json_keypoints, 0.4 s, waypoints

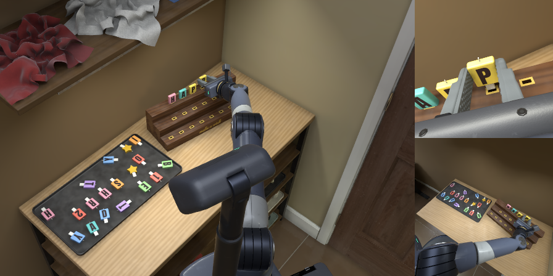R 861 -235 163, 92 20 -34, 21 -98 0, 31. Base. Camera -463 421 1461, 59 -31 -74, -42 -91 4
{"arm": {"points": [751.2, -258.7, 204.2, 855.9, -209.8, 162.9, 866.8, -259.9, 162.9]}, "base": [0.0, 0.0, 0.000]}

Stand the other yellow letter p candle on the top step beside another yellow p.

{"arm": {"points": [751.0, -258.1, 194.9, 856.1, -211.0, 153.6, 866.2, -257.6, 153.6]}}
